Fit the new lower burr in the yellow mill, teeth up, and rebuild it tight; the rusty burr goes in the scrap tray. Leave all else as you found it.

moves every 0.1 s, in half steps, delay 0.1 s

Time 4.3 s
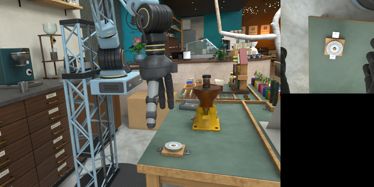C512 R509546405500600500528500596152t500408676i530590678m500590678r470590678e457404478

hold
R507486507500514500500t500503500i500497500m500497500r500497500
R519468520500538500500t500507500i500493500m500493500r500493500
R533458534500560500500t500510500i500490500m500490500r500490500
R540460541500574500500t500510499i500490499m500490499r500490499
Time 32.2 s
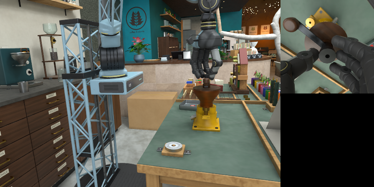C512 R567527465499600504466496594031t500472676i530517677m500527679r470517677e475396495

R500500500500548500500t500496499i500505500m500505500r500505500
R498500500500568502500t500492499i500512501m500507499r500512501
R498498500500580500500t500490499i500514501m500507499r500514501
R498498500500584500500t500494500i500511501m500503499
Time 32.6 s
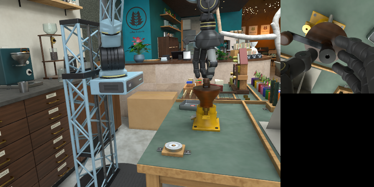C512 R567527465500600504504496600041t500468676i530525677m500532679r470525677e476395498

R498500502500584500500t500498500r500506500
R498500500500584500500i500503500
R498500500500584500500
R498498500500586500500
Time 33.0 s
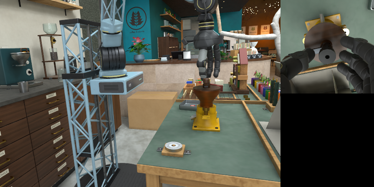C512 R566527465503600503562496578047t500464676i530533678m500534678r470533678e478393504

R500500502500586500500
R500500502500584500500e505496520
R498500502500584500500
R498498500500584500500
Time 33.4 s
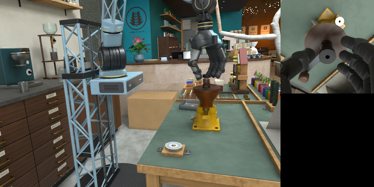C512 R566527466504600501596496527047t500464676i530533678m500534678r470533678e480391510

R500500502500584500500
R502500502500584500500
R500500502500584500500
R500498502500582500500
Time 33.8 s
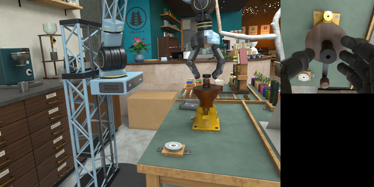C512 R566527466504600498591496458047t500464676i530533678m500534678r470533678e483390515

R500500502500580500500
R502500500500580500500
R502500500500580500500
R500500502500582500500
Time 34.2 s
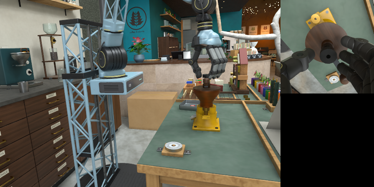C512 R566527466502600497551496414047t500464676i530533678m500534678r470533678e485390518

R500500502500582500500e508500503
R502500500500582500500
R502500498500584500500
R502500502500584500500
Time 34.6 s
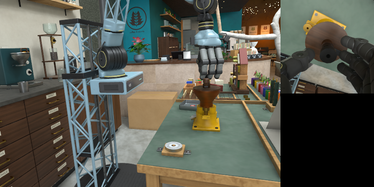C512 R567527466500600496492496400047t500464676i530533678m500534678r470533678e487390519

R502500502500584500500
R500500500500584500500
R500500498500584500500
R502500498500584500500
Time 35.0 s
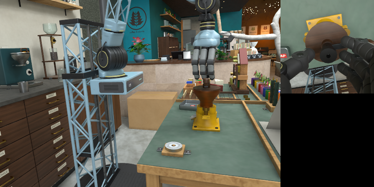C512 R567527466498600497441496419047t500464676i530533678m500534678r470533678e489390520

R502500498500584500500
R502500498500584502500
R500498500500586502500e508504499
R500500500500586500500
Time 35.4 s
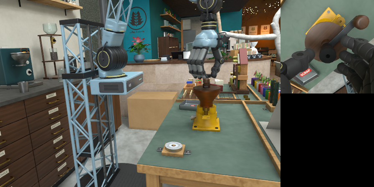C512 R567527466496600499403496477047t500464676i530533678m500534678r470533678e492391521

R498500498500576500500
R500500500500546500500
hold
hold
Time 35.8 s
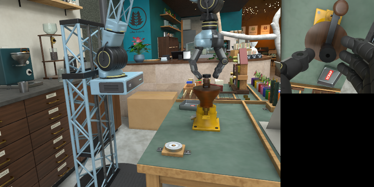C512 R567527466496600501401496513047t500464676i530533678m500534678r470533678e493392521

hold
Rt500503500i500496500m500496500r500497500
Rt500507500i500493500m500493500r500493500
R500500500500498500500t500510500i500490500m500490500r500490500
R500500500500496500500t500504500i500498500m500498500r500498500
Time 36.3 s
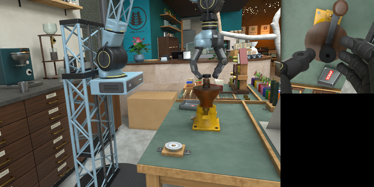C512 R567527466496600501401496513041t500466676i530530678m500531678r470531678e493392521

R500500500500496500500t500505499i500497500m500497500r500498500
R500500500500496500500t500510497i500495499m500494499r500496499
R500500500500490500500t500518494i500490497m500489497r500490497
R500500500500480500500t500517494i500491497m500489497
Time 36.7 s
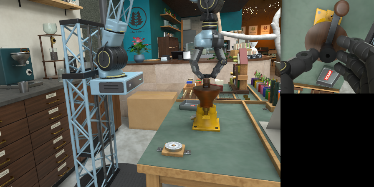C512 R567527466496600501401496509029t500474675i530523678m500526678r470524677e493392521

R498498500500454500500t500516494i500493498m500488496r500493498
R496498501500428500500i500496499m500486496
R496498503500414500500t500516495i500497500r500497500
R496498501500412500500
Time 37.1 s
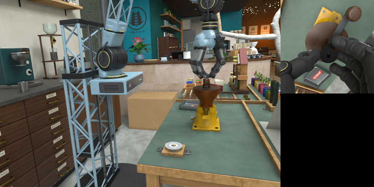C512 R567527466496600499404496471027t500476674i530515675m500527678r470516675e492391521

R498498500500412500500m500485496
R496498501500412500500i500498500m500484496r500498500
R496500499500412498500m500483496
R498500498500412498500t500516494
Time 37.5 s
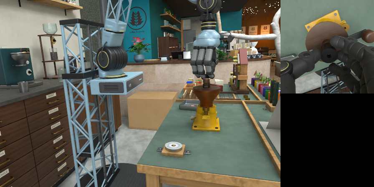C512 R567527466497600497441495419027t500477675i530513675m500528679r470514675e489391520

R498498498500414500500e482498488
R498500498500416500500t500513495i500501500m500483495r500501500
R497500496500416500500t500512496m500484495
R500500498500416500500t500510497i500502501m500485496r500502501
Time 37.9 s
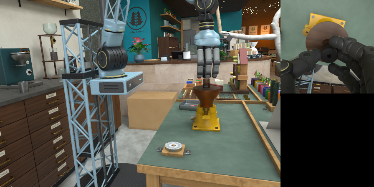C512 R566527466500600495500495400027t500477675i530513675m500528679r470513675e486390519

R500500498502416500500
R500500498502418500500
R502500498500418500500t500510497i500501500m500486496r500501500
R502500500500416500500t500509497i500501500
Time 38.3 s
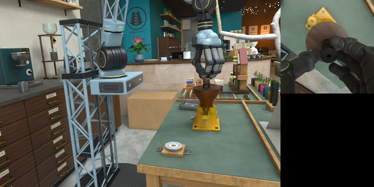C512 R566527466502600496557496418028t500476675i530514676m500527679r470515676e484390517

R502500500500416500500i500502500m500487496r500502500
R502500500500418500500t500509497
R502500500502418500500i500501500
R502500500502416500500t500511496i500499500m500486496r500499500e488504475
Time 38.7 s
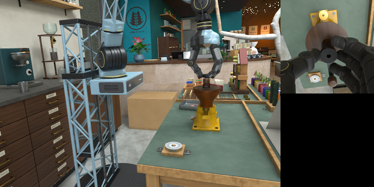C512 R566527466504600498591496459028t500476676i530516676m500527679r470516676e482390515

R502500500500416500500t500513496i500498500m500485496r500498500
R502500502500414500500
R502500502500414500500i500498500m500484496r500498500
R502502502500414500500t500512496i500499500m500485496r500499500
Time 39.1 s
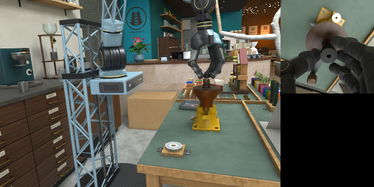C512 R566527465504600500598496520027t500476675i530515676m500527679r470515676e480391511

R503502504500414500500t500510496i500501500m500487496r500501500
R503500504500412500500t500508498i500502501m500488497r500502501
R502500502502412502500t500507498i500503501m500489497r500503501e489510465
R501502504502414502500t500507498m500488497
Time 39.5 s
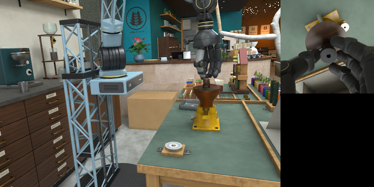C512 R566526465503600503560496580028t500476676i530515676m500527679r470516676e478393504

R500502502500414500500m500490497
R501500504500414500500t500506498i500502500
R501502504500414500500i500501500r500501500
R500502502500414500500t500508497m500490497e487514463
